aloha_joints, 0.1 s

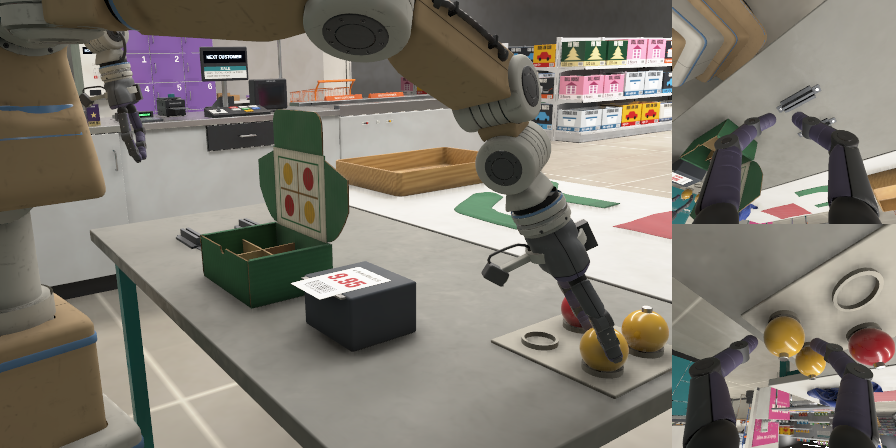R joints 90 58 -122 65 -43 -9 56, 474 -621 50, 32 -32 -89, 70 71 0, 62, tips 0 -39 146, 0 39 146. L joints 121 51 -113 128 -71 9 36, 350 280 201, 14 -11 -98, 65 76 0, 18, tips 0 17 146, 0 -17 147. Torso joints 526. Base. Camera -194 -915 358, 65 72 -24, 74 -67 -3
[2.104, 0.885, -1.977, 2.228, -1.234, 0.149, 0.630, 0.14, 0.000, 0.017, 0.146, 0.000, -0.017, 0.147, 1.566, 1.017, -2.136, 1.132, -0.759, -0.163, 0.972, 0.49, 0.000, -0.039, 0.146, 0.000, 0.039, 0.146, 0.526, 0.000, 0.000, 0.000]

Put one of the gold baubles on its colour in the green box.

[2.104, 0.884, -1.977, 2.227, -1.234, 0.149, 0.629, 0.14, 0.000, 0.018, 0.146, 0.000, -0.017, 0.147, 1.567, 1.018, -2.136, 1.134, -0.759, -0.165, 0.972, 0.44, 0.000, -0.034, 0.146, 0.000, 0.034, 0.146, 0.526, 0.000, 0.000, 0.001]
